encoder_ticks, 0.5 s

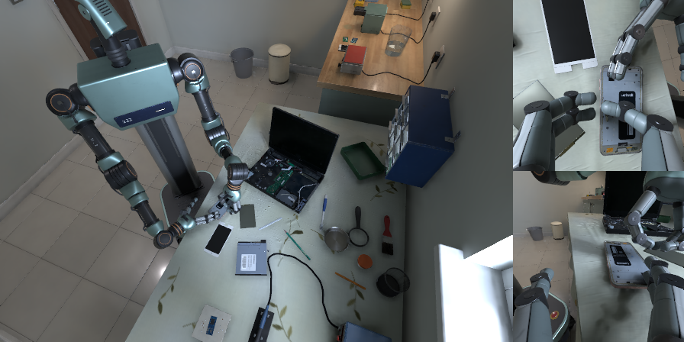R joints 35 -11 25 61 -96 -39, 426 83 766, -43 87 -23, 88 47 12, 126, tips 0 -75 146, 12 74 147, -12 74 146. L joints 12 4 96 25 -102 33, 490 174 782, 7 -35 -93, -89 -45 10, 6, tips 0 12 130, 12 -11 130, -12 -11 130. Torso joints 692. Camera 1062 112 1804, -56 21 -80, 42 91 -5
2443,1923,2333,2737,953,1603,126,0,-75,146,12,74,147,-12,74,146,2181,2089,3139,2330,887,2429,6,0,12,130,12,-11,130,-12,-11,130,692

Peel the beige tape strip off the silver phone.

2474,1924,2263,2725,973,1623,126,0,-75,146,12,74,147,-12,75,146,2187,2089,3136,2332,882,2431,5,0,11,130,12,-11,131,-12,-11,131,691
